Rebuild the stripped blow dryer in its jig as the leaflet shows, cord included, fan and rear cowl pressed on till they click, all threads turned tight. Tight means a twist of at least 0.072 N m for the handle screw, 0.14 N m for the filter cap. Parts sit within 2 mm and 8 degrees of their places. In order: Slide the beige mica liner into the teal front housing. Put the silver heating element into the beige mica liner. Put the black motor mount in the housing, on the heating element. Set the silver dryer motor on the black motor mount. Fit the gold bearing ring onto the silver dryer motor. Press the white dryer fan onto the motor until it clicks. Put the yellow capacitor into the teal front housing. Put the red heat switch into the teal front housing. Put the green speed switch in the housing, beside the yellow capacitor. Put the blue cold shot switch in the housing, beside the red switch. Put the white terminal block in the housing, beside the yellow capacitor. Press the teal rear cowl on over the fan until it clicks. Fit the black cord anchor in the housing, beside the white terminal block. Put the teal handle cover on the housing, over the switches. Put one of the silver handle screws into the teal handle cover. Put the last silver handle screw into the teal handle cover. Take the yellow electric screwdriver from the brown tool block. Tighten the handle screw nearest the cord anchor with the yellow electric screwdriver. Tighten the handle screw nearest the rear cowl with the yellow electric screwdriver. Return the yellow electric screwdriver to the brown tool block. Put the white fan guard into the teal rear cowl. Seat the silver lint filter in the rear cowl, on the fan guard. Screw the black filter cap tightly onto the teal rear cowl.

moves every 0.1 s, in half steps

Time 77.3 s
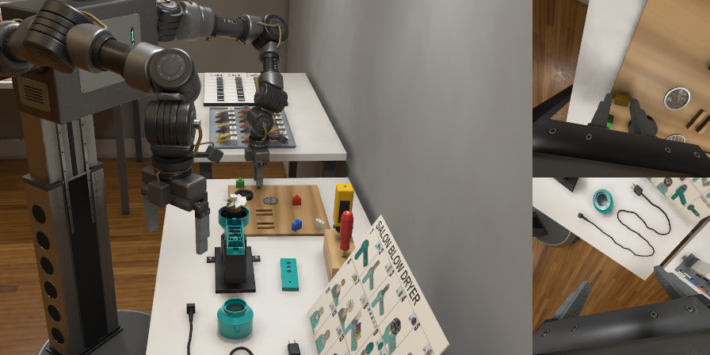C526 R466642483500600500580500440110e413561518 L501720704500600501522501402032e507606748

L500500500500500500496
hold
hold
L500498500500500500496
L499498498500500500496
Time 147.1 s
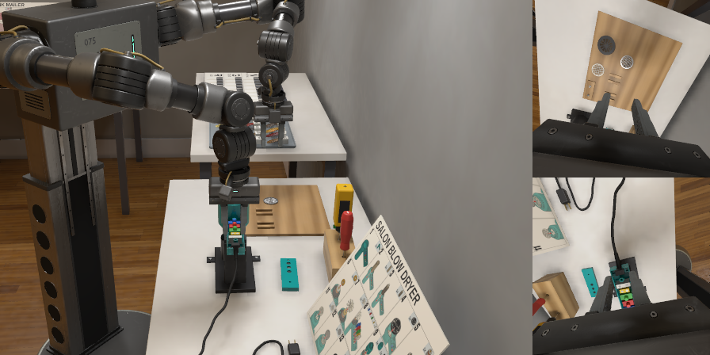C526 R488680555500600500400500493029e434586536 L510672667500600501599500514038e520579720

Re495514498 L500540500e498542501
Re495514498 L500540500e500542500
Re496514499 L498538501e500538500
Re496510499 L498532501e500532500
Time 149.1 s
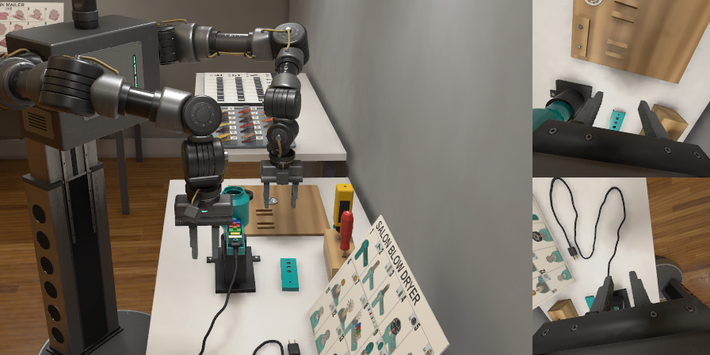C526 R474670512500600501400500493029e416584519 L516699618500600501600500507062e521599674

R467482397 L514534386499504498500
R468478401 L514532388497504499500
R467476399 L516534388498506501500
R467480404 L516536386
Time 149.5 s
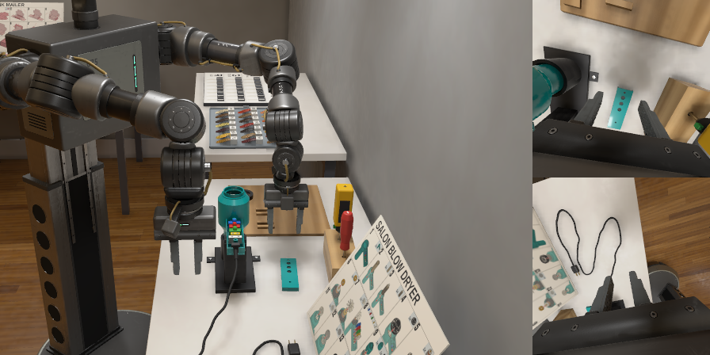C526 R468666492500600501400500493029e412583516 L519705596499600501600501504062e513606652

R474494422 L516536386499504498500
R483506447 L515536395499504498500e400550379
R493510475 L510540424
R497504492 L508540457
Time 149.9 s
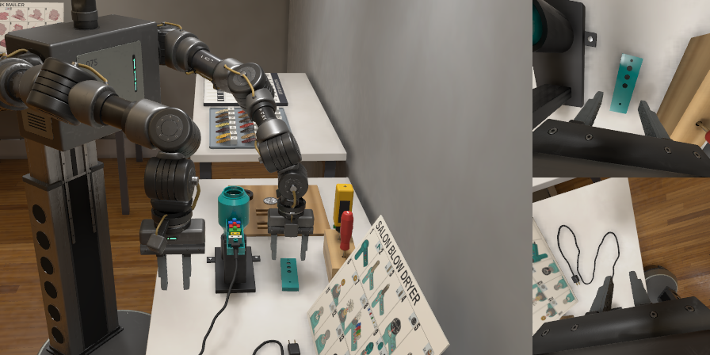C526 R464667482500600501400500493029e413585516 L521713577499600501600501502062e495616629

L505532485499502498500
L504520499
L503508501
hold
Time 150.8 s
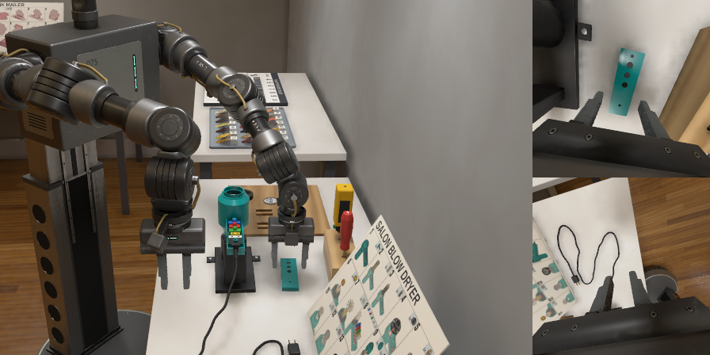C526 R465667483500600500400500493029e413585516 L522717577500600500600500501062e489622625

L503534503
L503546503
L502542499497500499495
L500528500
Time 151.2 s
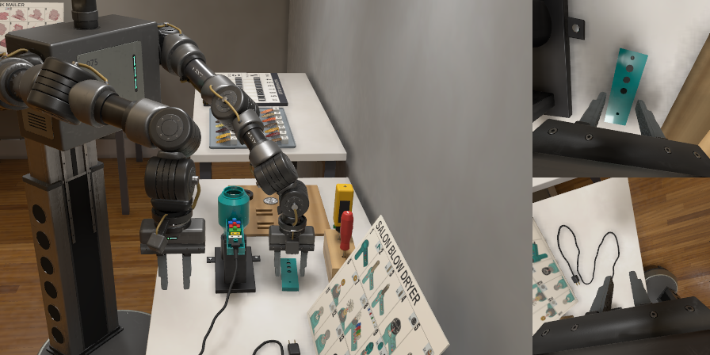C526 R465667483500600500400500493029e413585516 L522724577500600500600500502052e485630624

L500514500500500500500
hold
hold
hold
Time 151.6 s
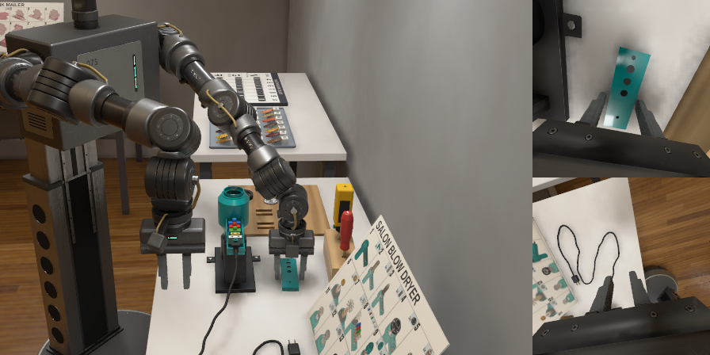C526 R465667483500600500400500493029e413585516 L522726577500600500600500502052e483632623

L500500500500500500495
hold
hold
L500500500500500500495
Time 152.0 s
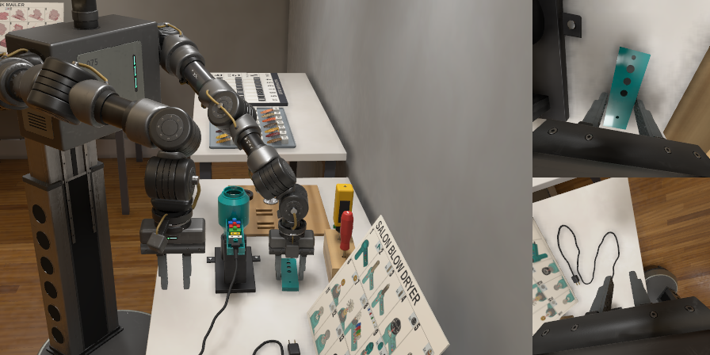C526 R465667483500600500400500493029e413585516 L522726577500600500600500502047e483632623

hold
L500500500500500500495
hold
L498500501500500500495
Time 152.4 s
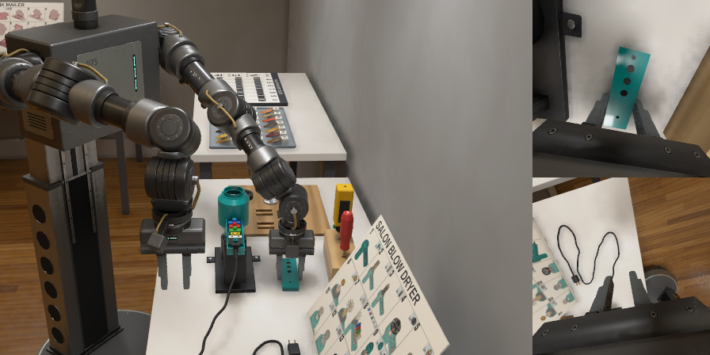C526 R465667483500600500400500493029e413585516 L522726577500600500600500502041e483633623

L498500501500500500504
hold
hold
L501470502e527462509
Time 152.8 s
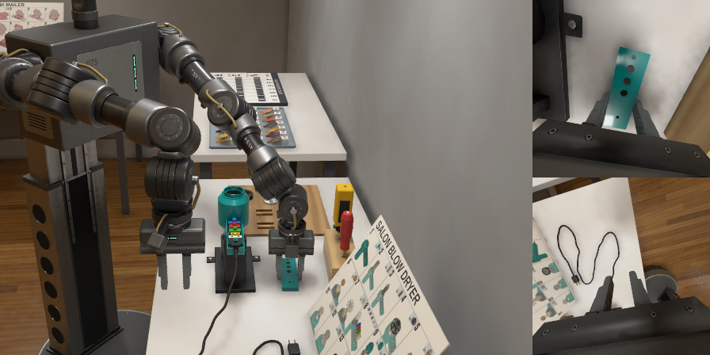C526 R465667483500600500400500493029e413585516 L522726577500600500600500502041e483632623

L501438502e548430514
L499404498e558406524
L491394499
L486386497
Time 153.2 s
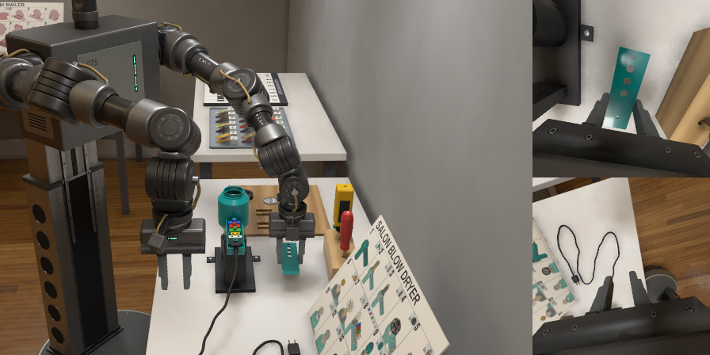C526 R465667483500600500400500493029e413585516 L522711577500600500600500502041e493617627

L482388496
L472390493503498501500
L462396490
L448406485504498501500
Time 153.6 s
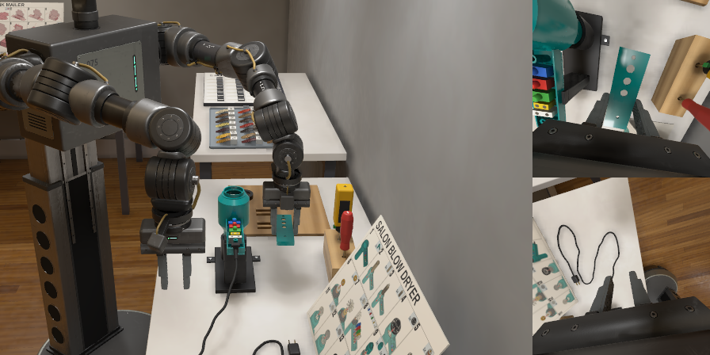C526 R465667483500600500400500493029e413585516 L517689575500600501600500503041e497601630

L431420481504496501500e478434487
L412444475504496501500e465444474
L402464470507494502500e454454468
L399486469507494502500e450478463
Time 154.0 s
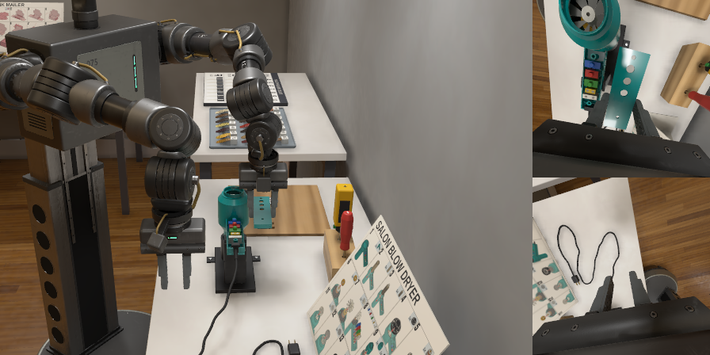C526 R464667483500600500400500493029e413585516 L501677571500600504600500506041e491590626

L406502470506494500500e449496461
L436524481
L469538490
L493534498
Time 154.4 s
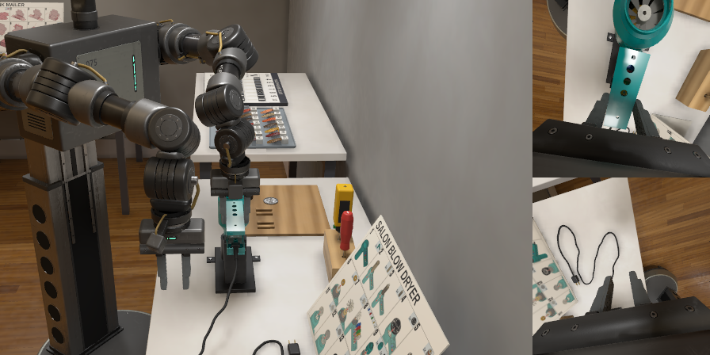C526 R464667483500600500400500493029e413585516 L488680566500600507600499508041e484591620

L500518500
L501506502
L500502500
hold
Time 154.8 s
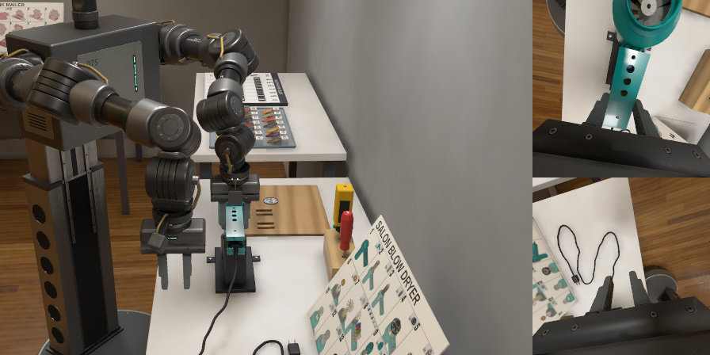C526 R465667483500600500400500493029e413585516 L488683566500600507600500508041e484593620

L500500500
hold
hold
hold
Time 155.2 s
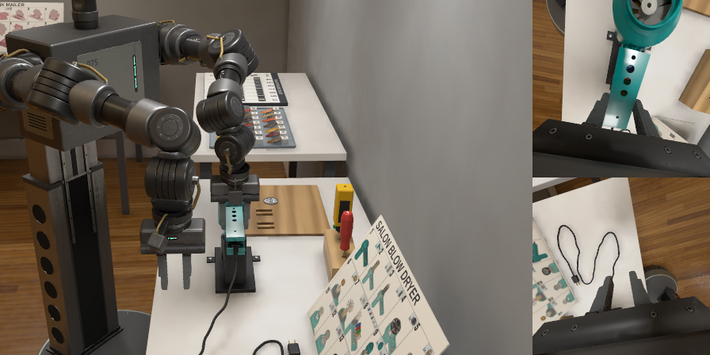C526 R465667483500600500400500493029e413585516 L488683566500600507600500508041e484593620

L501508502499500503500
L501516502
L501520502
L501518502
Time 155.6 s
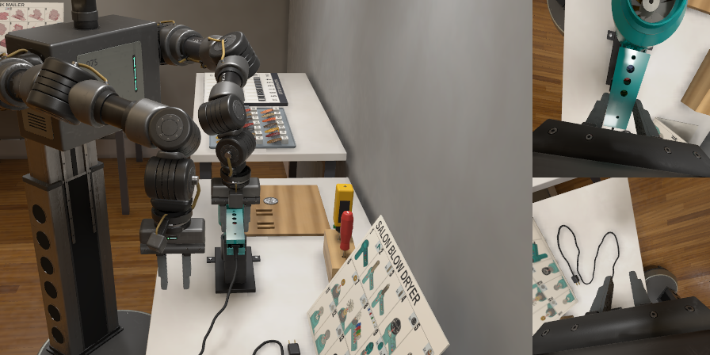C526 R465667483500600500400500493029e413585516 L488685566499600506600501508041e485595620

L501512504
L500504506
L499504504496502499500
L501506502491502499500
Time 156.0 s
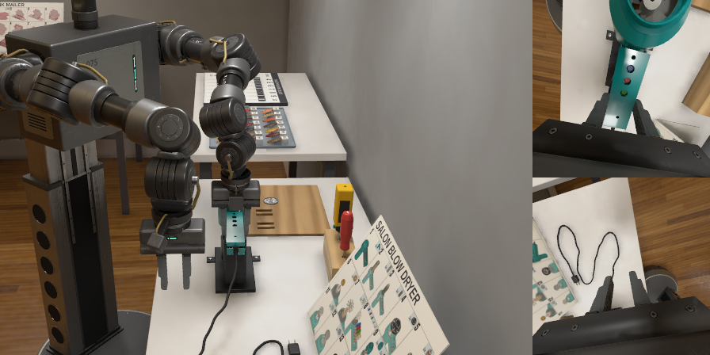C526 R464667483500600500400500493029e413585516 L488687567499600505600501508041e486596621

L499508503491500499500
L501508502492500501500
L498508501494500500500
hold
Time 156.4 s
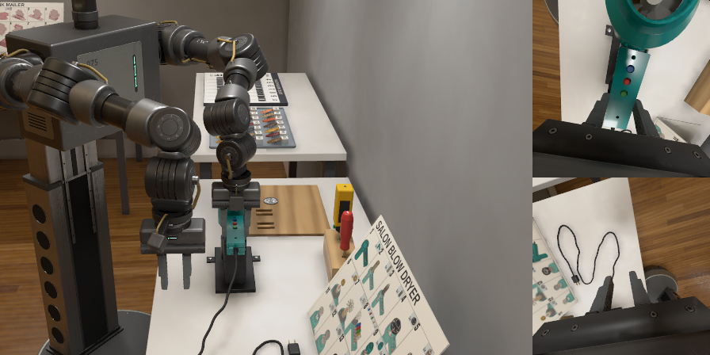C526 R465667483500600500400500493029e413585516 L488689567499600499600501508041e491597625

L498502501
hold
hold
hold
L500502500498500501511
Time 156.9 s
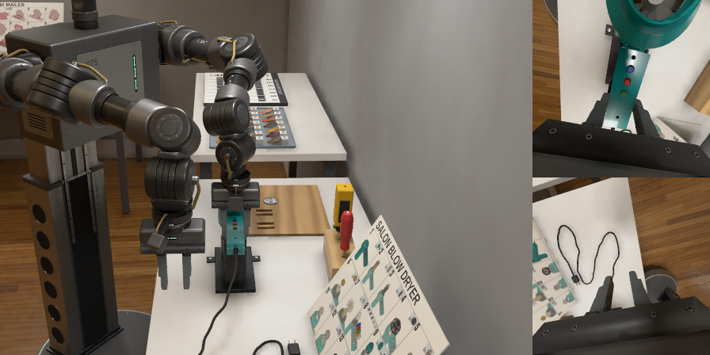C526 R465667483500600500400500493029e413585516 L488689567500600500600500508041e491597625

hold
hold
hold
L501484502
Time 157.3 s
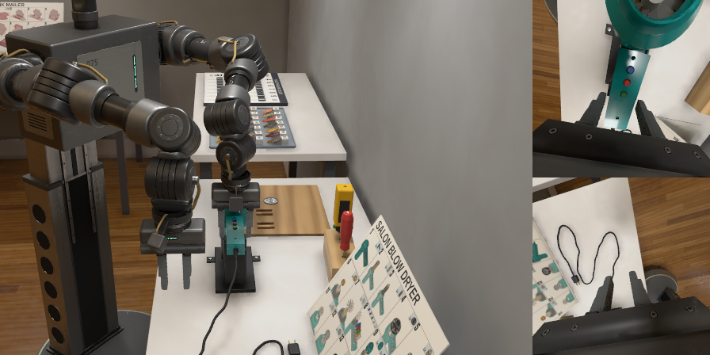C526 R465667483500600500400500493029e413585516 L488689567499600499600501508052e491597625

L499454503
L500422511
L499400526e515424531
L500402551500498500500e527412550
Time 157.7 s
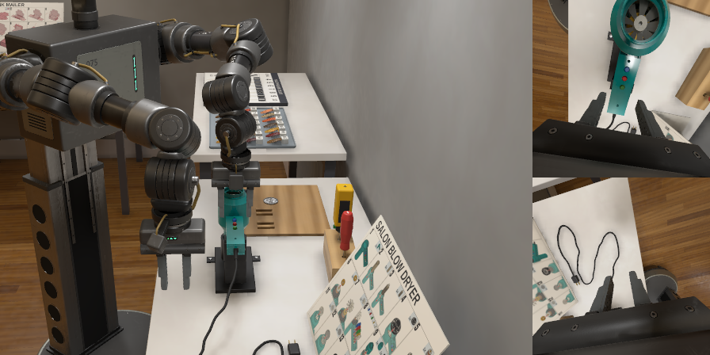C526 R465667483500600500400500493029e413585516 L488674570500600499600500508052e493588629

L498420582e541418570
L496454606503496501495e555444586
L497486620503496501500e562472592
L498508622503496501500
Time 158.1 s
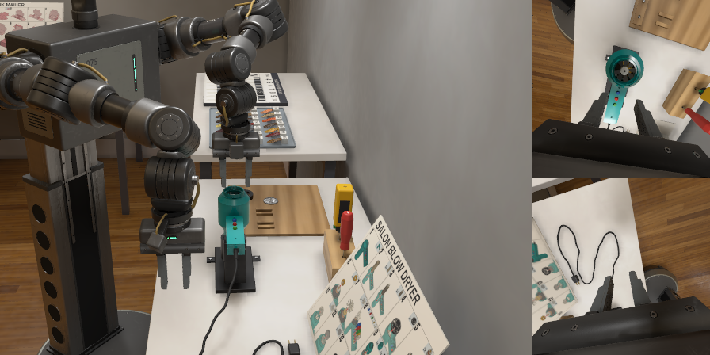C526 R464667483500600500400500493029e413585516 L487666590500600499599500510047e503576644

L499522624503496501495
L495530621503496501500
L495540619503496501495
L496552612e539530573
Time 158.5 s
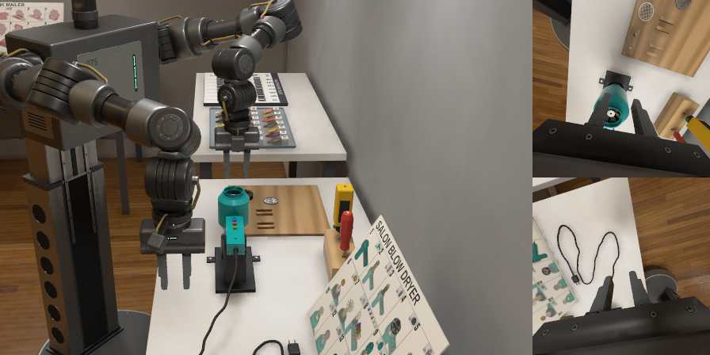C526 R464667483500600500400500493029e413585516 L487672614500600500599500513037e513578661

L497566603500496500495
L497580591
L496594576501498502495
L497604556503498501500
